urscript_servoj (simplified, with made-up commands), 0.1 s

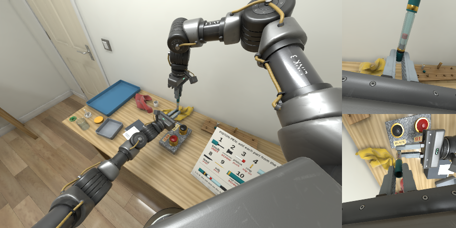R joints 111 23 -120 83 -71 21 114, 599 -238 315, 1 0 -100, -57 82 -1, 14. L joints 39 -7 -60 56 -8 11 -152, 598 -237 193, 43 -90 -1, -90 -43 0, 12. Torso joints 874. Base. Head -20 48. Camera 124 -27 748, 63 -23 -74, -34 -94 0
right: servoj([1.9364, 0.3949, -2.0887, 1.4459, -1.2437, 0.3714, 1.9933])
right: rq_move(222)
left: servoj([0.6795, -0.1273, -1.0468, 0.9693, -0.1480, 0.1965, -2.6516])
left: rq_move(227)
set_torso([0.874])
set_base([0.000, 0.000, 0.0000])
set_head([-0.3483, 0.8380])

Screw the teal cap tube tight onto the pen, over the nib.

right: servoj([1.9225, 0.3981, -2.0683, 1.4468, -1.2611, 0.3489, 2.4974])
right: rq_move(255)
left: servoj([0.6788, -0.1277, -1.0473, 0.9663, -0.1461, 0.2023, -2.6537])
left: rq_move(254)
set_torso([0.876])
set_base([0.000, 0.000, -0.0002])
